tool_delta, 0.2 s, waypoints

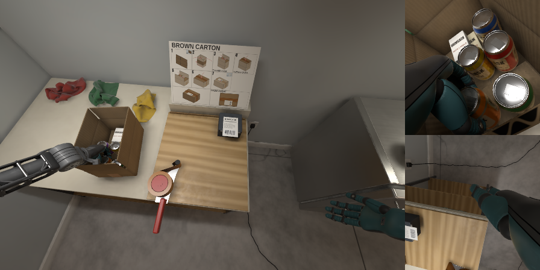R 361 469 64, -77 31 56, 30 95 -12, 30, tips 56 103 75, 27 143 97, 5 153 102, -18 145 97. L -448 717 239, -4 97 -24, 6 -24 -97, 46, tips 14 -15 124, 23 -76 125, 6 -76 125, -10 -43 56. Base. Head 10 62. Camera 1597, 0 88 47, 100 0 0

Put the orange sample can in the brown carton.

R500500500500500500499t501500500i500500500m500500500r500501500 L500500500500500500485t501489498i499506499m500506499r500501500 B500500500
